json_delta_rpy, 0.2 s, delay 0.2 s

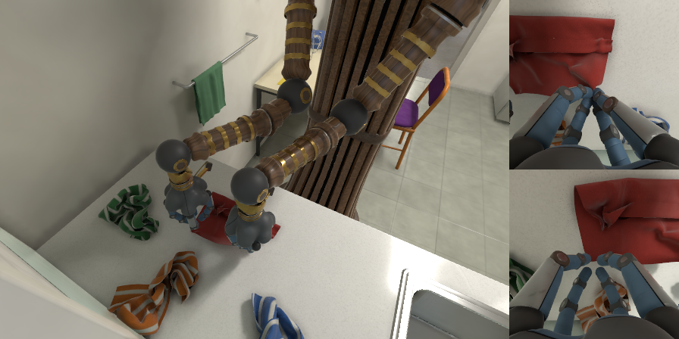R 710 -167 979, 0 0 -100, 60 80 0, 21, tips 0 -22 180, 20 1 180, -1 18 180, -20 -1 180. L 673 35 983, 0 0 -100, -80 60 0, 0, tips 0 8 183, 15 -2 179, 3 -10 181, -8 -3 183. Camera 936 250 1701, -53 -40 -75, -61 79 0

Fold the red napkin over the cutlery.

{"right": {"position": {"x": 6.8, "y": 0.2, "z": -4.3}, "grip": 0.40, "thumb": {"thumb_x": 0.0, "thumb_y": -0.4, "thumb_z": -0.1}}}
